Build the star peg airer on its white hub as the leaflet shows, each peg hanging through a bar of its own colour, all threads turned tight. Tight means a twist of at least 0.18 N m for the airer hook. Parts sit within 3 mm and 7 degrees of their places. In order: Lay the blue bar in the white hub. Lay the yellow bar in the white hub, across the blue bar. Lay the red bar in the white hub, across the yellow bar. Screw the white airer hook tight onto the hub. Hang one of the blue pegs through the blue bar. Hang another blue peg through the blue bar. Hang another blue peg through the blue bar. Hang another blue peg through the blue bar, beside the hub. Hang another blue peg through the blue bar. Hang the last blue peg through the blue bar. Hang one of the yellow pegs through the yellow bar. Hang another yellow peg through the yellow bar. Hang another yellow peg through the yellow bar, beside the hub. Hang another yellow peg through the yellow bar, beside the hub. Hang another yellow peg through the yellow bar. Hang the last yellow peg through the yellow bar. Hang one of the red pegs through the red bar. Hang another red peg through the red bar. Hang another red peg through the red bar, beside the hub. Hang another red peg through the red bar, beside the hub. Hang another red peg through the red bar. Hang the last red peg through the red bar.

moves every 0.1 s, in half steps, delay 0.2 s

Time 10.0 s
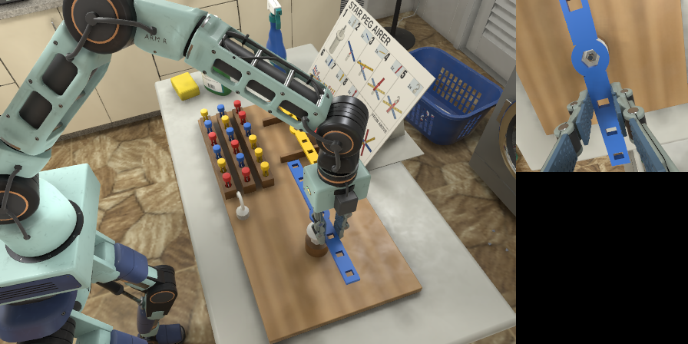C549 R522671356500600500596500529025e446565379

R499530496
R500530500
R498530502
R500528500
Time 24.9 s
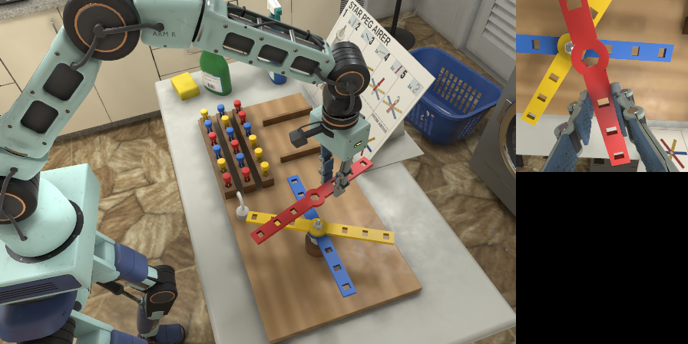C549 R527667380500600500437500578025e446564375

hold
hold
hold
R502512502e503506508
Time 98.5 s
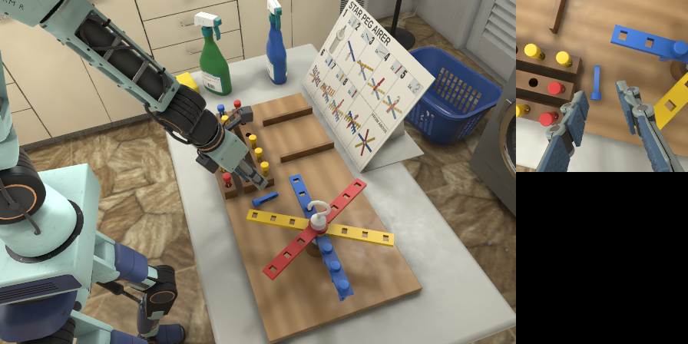C549 R484675396536591520569489428040e407541375

R490512501508512499500
R490512499508512499500
R488514500508512499500
R488516502508514499500
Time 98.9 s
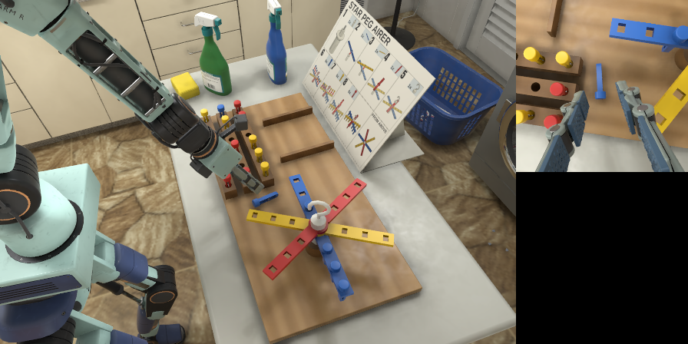C549 R482678396539589522561493421040e409541371

R492532503510518499500
R494552501514520496500e542528563
R500556498510516497500e550536561
R503550493504508497500
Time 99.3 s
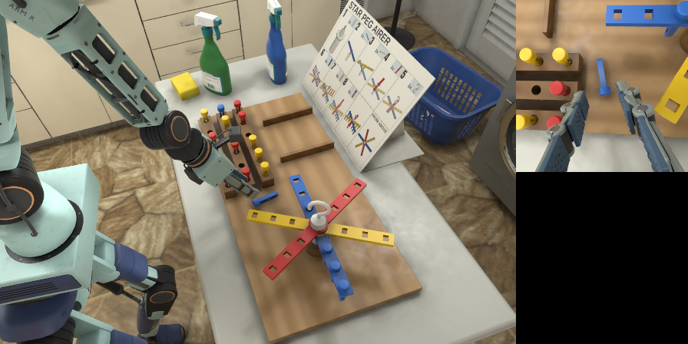C549 R479684397542587524552498414040e411542376

R502532498
R500514500
hold
hold
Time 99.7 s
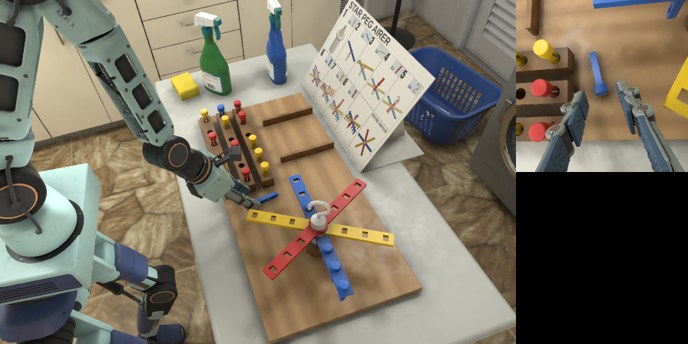C549 R480693396545586524547500412040e421549387

R507514507
R514530512
R516536512
R516532510
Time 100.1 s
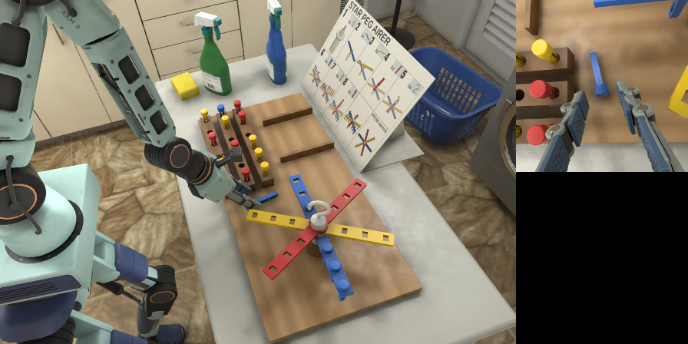C549 R481695397545586524547500412040e422551388

R509518507
hold
hold
R500500500500498500460
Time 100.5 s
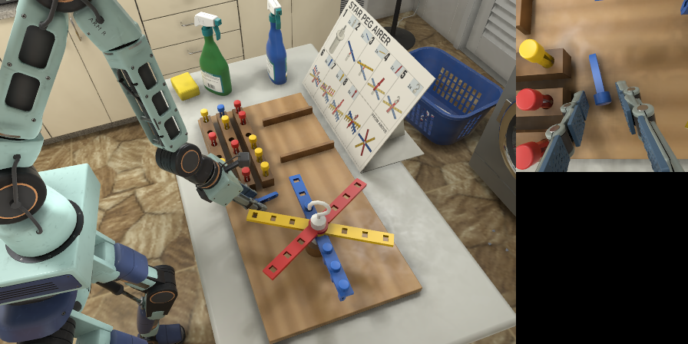C549 R483700399545586524547500412040e428557394

hold
R502500500500500500500
hold
hold
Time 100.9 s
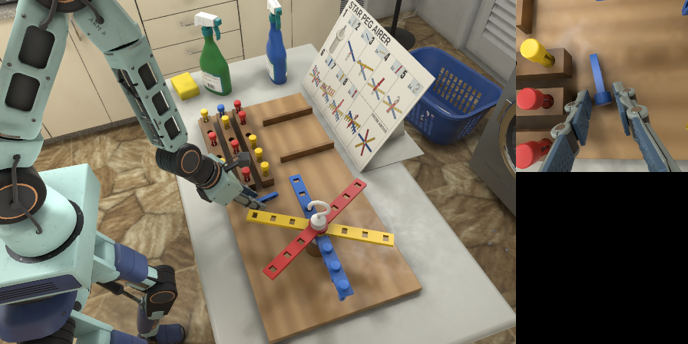C549 R483700399545586524548500412025e428557393

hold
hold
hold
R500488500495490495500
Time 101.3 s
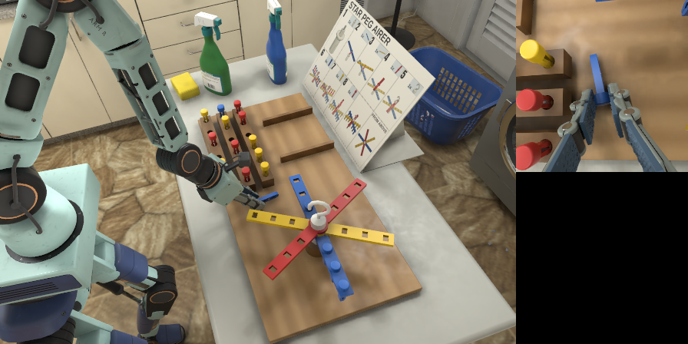C549 R484700399545586524547500412019e428557393

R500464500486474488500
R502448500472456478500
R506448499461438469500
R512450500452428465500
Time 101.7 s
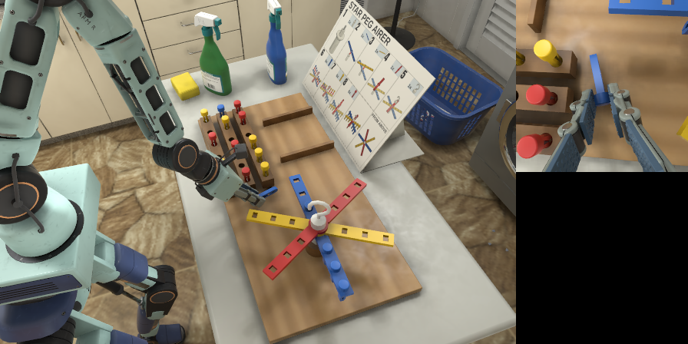C549 R484695399547585524559490420019e424554393

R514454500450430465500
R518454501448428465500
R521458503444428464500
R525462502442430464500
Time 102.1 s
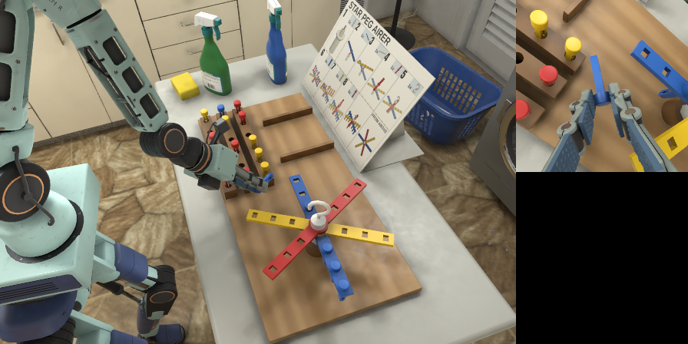C549 R486683399557579522582447478020e409550400

R527464502442432464500
R531466502440434464500
R535468501436436465500e462548574
R537468503434438465500e465558578
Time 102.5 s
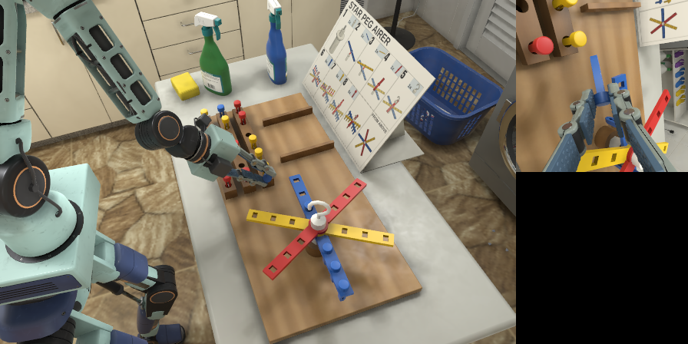C549 R491676399565573521564433537019e401553409

R539470502434440467500e468574582
R541472502433442468500e474586581
R543472502431444468500e479596578
R539482502437450471500
